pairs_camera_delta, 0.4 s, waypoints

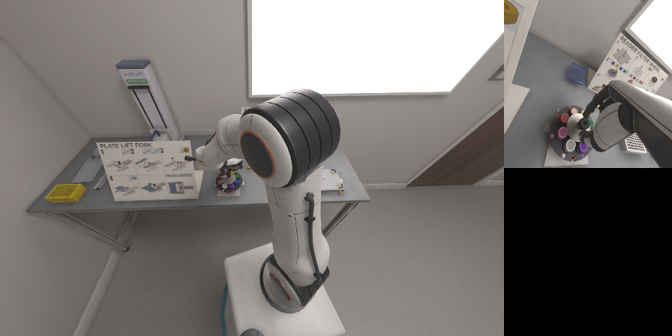R -122 30 862, 1 65 76, 32 -72 61, 17, tips 16 40 177, 27 91 178, 10 63 94, -14 60 83, -31 58 75. Base. Camera 766, 0 -65 -76

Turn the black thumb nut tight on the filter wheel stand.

position x=+0 y=+0 z=+0 grip=-17 thumb thumb_x=-11 thumb_y=+15 thumb_z=+0 index index_x=+11 index_y=-14 index_z=-1 middle middle_x=+0 middle_y=+0 middle_z=+3 ring ring_x=+0 ring_y=-1 ring_z=+3 little little_x=+1 little_y=+0 little_z=+2 | base forward=+0 left=+0 turn_left=+0.0
